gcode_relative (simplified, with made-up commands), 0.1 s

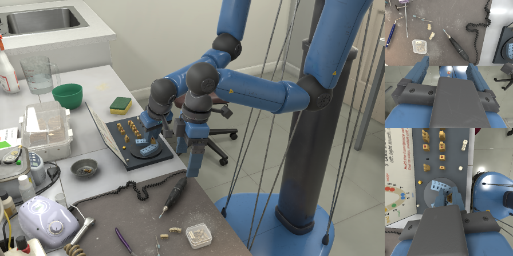R 471 -143 59, 7 -42 -91, -99 -17 0, 19. L 482 157 164, 17 -3 -98, -19 -98 0, 94. Base. Camera 795 811 716, -38 -76 -53, -89 45 -1

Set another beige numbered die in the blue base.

T1 G91 G1 X0.0 Y0.0 Z2.3
